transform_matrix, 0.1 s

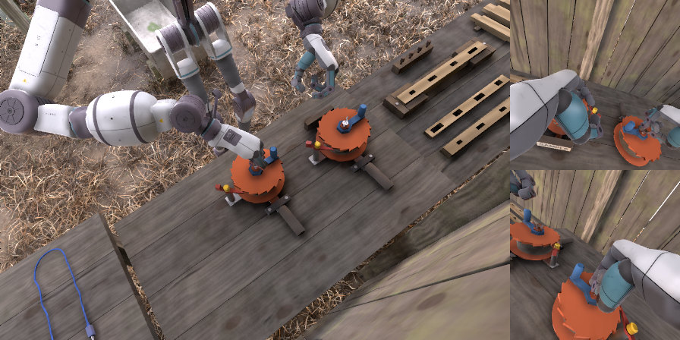R 626 -146 130, 18 22 -96, 91 33 25, 0, tips 29 54 100, 26 59 153, 8 54 93. L 576 73 212, 26 -71 -66, -94 -34 -1, 12, tips 24 -35 134, 26 -80 135, 9 -54 93. Base. Camera 1024 -332 910, -43 18 -88, 57 81 -11
right matrix: -0.372 0.911 0.181 0.626 0.918 0.331 0.218 -0.146 0.139 0.247 -0.959 0.130; gripper: 0.000; thumb: 0.029 0.054 0.100; index: 0.026 0.059 0.153; middle: 0.008 0.054 0.093
left matrix: 0.216 -0.942 0.258 0.576 -0.620 -0.336 -0.709 0.073 0.755 -0.006 -0.656 0.212; gripper: 0.012; thumb: 0.024 -0.035 0.134; index: 0.026 -0.080 0.135; middle: 0.009 -0.054 0.093
base: 0.000 0.000 0.000

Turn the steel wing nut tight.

right matrix: -0.371 0.911 0.182 0.641 0.918 0.331 0.218 -0.156 0.138 0.248 -0.959 0.130; thumb: 0.030 0.055 0.100; index: 0.025 0.062 0.154; middle: 0.008 0.054 0.094
left matrix: 0.216 -0.942 0.257 0.577 -0.619 -0.336 -0.710 0.073 0.755 -0.006 -0.656 0.212
